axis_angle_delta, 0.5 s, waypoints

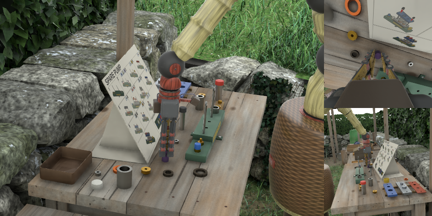R 587 113 44, 1 -1 -100, 2 -100 1, 20. Base. Camera 751 1636 804, -9 -92 -38, -100 8 5

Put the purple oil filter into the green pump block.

position: 0.0 -0.9 2.9; rotation: -0.07 0.06 1.00 1.4; gripper: 0.0
base: 0.0 0.0 0.0
